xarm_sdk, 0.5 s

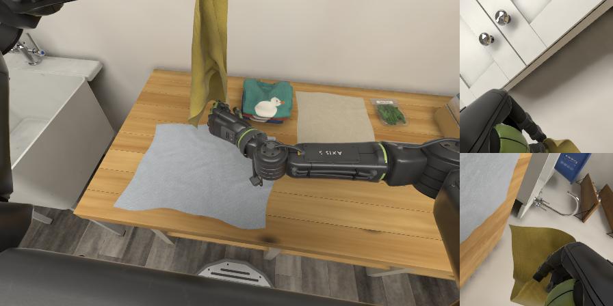R 512 80 1004, 98 7 -21, -8 100 0, 21, tips 15 22 125, 15 72 126, 6 43 74, -10 40 66, -21 39 60. L 505 108 1313, 64 18 -75, -71 -22 -66, 0, tips 14 -37 125, 18 -50 125, 7 -45 64, -10 -43 57, -22 -42 51. Base. Head 8 56. Camera 94 10 1426, 55 8 -83, 14 -99 0
right.set_servo_cartesian([512.1, 79.5, 1003.8, 179.1, 78.1, -176.5])
right.set_gripper_position(184)
right.move_thumb(15.3, 21.9, 124.7)
right.move_index(15.2, 72.1, 125.5)
right.move_middle(5.9, 43.2, 74.3)
right.move_ring(-9.8, 40.2, 66.3)
right.move_little(-21.4, 39.1, 60.0)
left.set_servo_cartesian([505.5, 107.5, 1312.9, -138.5, -0.7, -73.2])
left.set_gripper_position(0)
left.move_thumb(14.4, -36.8, 125.5)
left.move_index(17.8, -49.8, 125.2)
left.move_middle(6.7, -44.8, 63.7)
left.move_ring(-10.2, -42.9, 56.8)
left.move_little(-22.1, -42.0, 51.0)
base.move(0.0, 0.0, 0.0)
head.move(8.1, 56.0)

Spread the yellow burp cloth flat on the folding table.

right.set_servo_cartesian([511.9, 79.4, 1003.6, 179.2, 78.1, -176.5])
right.set_gripper_position(92)
right.move_thumb(15.3, 28.9, 124.7)
right.move_index(15.2, 65.2, 125.6)
right.move_middle(5.8, 43.2, 74.4)
right.move_ring(-9.8, 40.2, 66.4)
right.move_little(-21.1, 39.1, 60.1)
left.set_servo_cartesian([505.5, 107.7, 1313.0, -138.5, -0.7, -73.2])
left.move_thumb(15.7, -49.6, 121.5)
left.move_index(19.0, -39.1, 121.2)
left.move_middle(6.7, -44.6, 63.0)
left.move_ring(-10.3, -43.0, 56.9)
left.move_little(-21.5, -41.4, 51.2)
base.move(0.0, -0.2, 0.0)
head.move(7.9, 55.9)
